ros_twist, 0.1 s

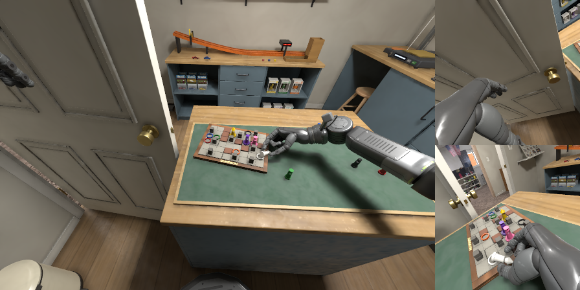R 500 -258 904, -30 75 -59, 93 38 0, 12, tips 15 28 124, 15 66 126, 6 44 75, -10 40 66, -21 39 60. L 427 323 1190, 0 0 -100, -100 0 0, 96, tips 15 12 123, 21 -106 124, 4 -106 125, -13 -107 122, -28 -104 102. Base. Camera 122 -12 1329, 70 -10 -70, -13 -99 1

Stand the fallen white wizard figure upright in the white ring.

right_twist: {linear: {x: -0.004, y: 0.017, z: -0.009}, angular: {x: 0.00, y: 0.00, z: 0.00}}
right_gripper: {position: 0.005}
right_thumb: {thumb_x: 0.000, thumb_y: 0.020, thumb_z: 0.000}
right_index: {index_x: 0.010, index_y: -0.030, index_z: 0.000}
right_middle: {middle_x: 0.000, middle_y: 0.000, middle_z: 0.000}
right_ring: {ring_x: 0.000, ring_y: 0.000, ring_z: 0.000}
right_little: {little_x: 0.000, little_y: 0.000, little_z: 0.000}
left_twist: {linear: {x: 0.000, y: 0.000, z: 0.000}, angular: {x: 0.00, y: 0.00, z: 0.00}}
left_gripper: {position: 0.096}
left_thumb: {thumb_x: 0.000, thumb_y: 0.000, thumb_z: 0.000}
left_index: {index_x: 0.000, index_y: 0.000, index_z: 0.000}
left_middle: {middle_x: 0.000, middle_y: 0.000, middle_z: 0.000}
left_ring: {ring_x: 0.000, ring_y: 0.000, ring_z: 0.000}
left_little: {little_x: 0.000, little_y: 0.000, little_z: 0.000}
cmd_vel: {linear: {x: 0.000, y: 0.000}, angular: {z: 0.00}}
